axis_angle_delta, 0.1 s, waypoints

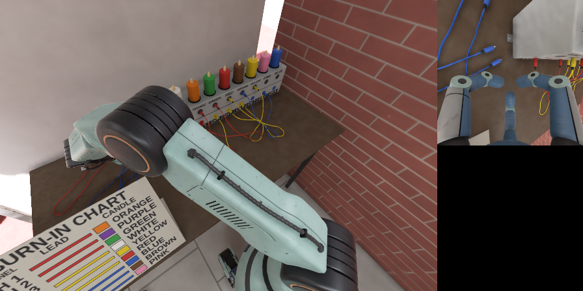R 546 262 113, 40 -45 -80, -38 -88 30, 24, tips 0 -20 132, 18 10 133, -17 10 132. Base. Head -28 54. Camera 38 176 710, 52 -28 -81, -47 -88 0

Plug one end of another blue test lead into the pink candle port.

position: 0.5 3.1 -4.7; rotation: 0.07 -0.03 -1.00 4.9; gripper: 2.6; thumb: 0.0 -0.1 0.0; index: 0.0 0.0 0.0; middle: 0.0 0.0 0.0
base: 0.0 0.0 0.0
head: 0.3 0.0
